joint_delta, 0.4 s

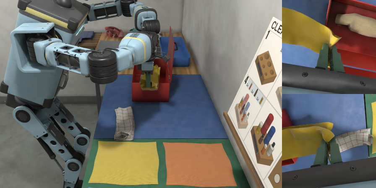R joints 115 41 -90 108 -91 89 -110, 484 -176 192, 4 1 -100, -6 -100 -2, 7. L joints 124 13 -101 88 -81 79 -108, 503 7 192, 2 -3 -100, 3 100 -3, 6. Torso joints 434. Base. Camera 460 -1313 769, -1 87 -48, 100 1 0

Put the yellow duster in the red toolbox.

R496393503438485501531497 L504593492553482503473501 B500500500
